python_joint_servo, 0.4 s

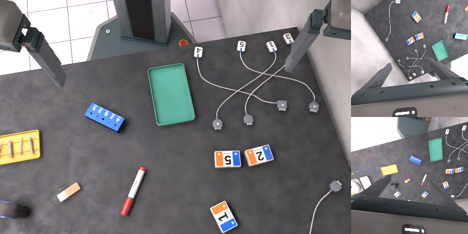R joints 93 12 -85 88 -87 96 -104, 615 19 1214, 0 0 -100, 0 100 0, 128. L joints 91 -9 82 104 88 98 85, 509 540 1202, 0 0 -100, 0 -100 0, 128. Torso joints 895. Base. Camera 813 321 1698, -32 -6 -94, -18 98 0
right.servo_j([1.631, 0.211, -1.478, 1.529, -1.518, 1.679, -1.818])
right.gripper.move(0.128)
left.servo_j([1.580, -0.158, 1.435, 1.811, 1.531, 1.703, 1.486])
left.gripper.move(0.128)
torso.move(0.895)
base.move(0.000, 0.000, 0.000)

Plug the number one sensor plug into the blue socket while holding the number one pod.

right.servo_j([1.607, 0.193, -1.487, 1.489, -1.515, 1.667, -1.700])
right.gripper.move(0.122)
left.servo_j([1.565, -0.185, 1.451, 1.861, 1.570, 1.686, 1.450])
left.gripper.move(0.120)
